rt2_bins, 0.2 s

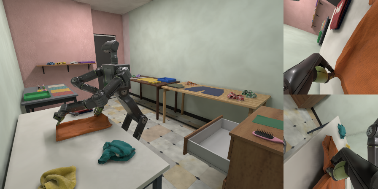R 248 28 840, 47 3 -88, -2 100 3, 0, tips 15 38 123, 21 49 125, 3 45 124, -13 47 122, -28 49 110. L 577 -19 832, 45 -21 -87, 17 97 -15, 0, tips 15 -39 125, 16 -53 126, 7 -45 63, -10 -43 56, -23 -42 50. Base. Camera 635 1254 1370, -57 -77 -27, -80 60 -2

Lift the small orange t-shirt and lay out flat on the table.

0 127 133 130 111 119 149 255 128 128 128 128 128 128 128 128 128 128 128 128 128 128 128 128 135 130 122 130 124 255 128 128 128 128 128 128 128 128 128 128 128 128 128 128 128 128 128 128
